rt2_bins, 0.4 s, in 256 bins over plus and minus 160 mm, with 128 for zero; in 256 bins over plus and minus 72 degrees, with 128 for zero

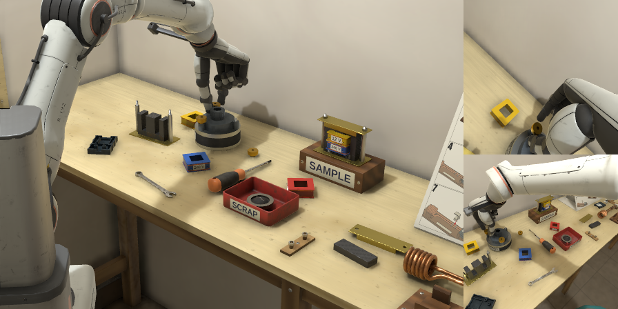R 714 -376 88, 1 0 -100, 81 -59 1, 18, tips 21 39 177, 22 95 178, 9 61 105, -14 57 93, -30 56 84. Base. Camera -1066 -262 799, 90 -8 -43, -8 -100 1

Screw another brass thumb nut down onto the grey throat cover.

0 128 128 128 128 128 128 237 129 131 128 128 125 128 128 128 128 128 128 128 128 128 128 128 128 128
